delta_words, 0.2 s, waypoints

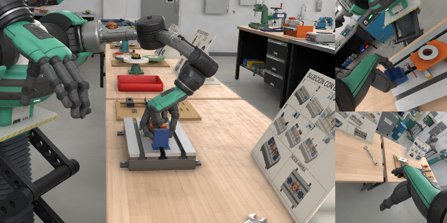R -183 179 656, 0 100 1, 93 0 -36, 96, tips 15 -12 123, 21 106 124, 4 106 125, -13 107 122, -28 104 102. L -7 358 1043, 0 100 1, 99 0 15, 34, tips 15 -21 124, 23 -70 125, 6 -70 125, -10 -43 56, -22 -42 51. Base. Camera 437, 1 27 96, 100 -4 0

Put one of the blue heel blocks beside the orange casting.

R left 1 L right 1 down 4 away 1 tipaway 0 close 15t504464487i498518494m499517494r500500500l501501500 B500500500
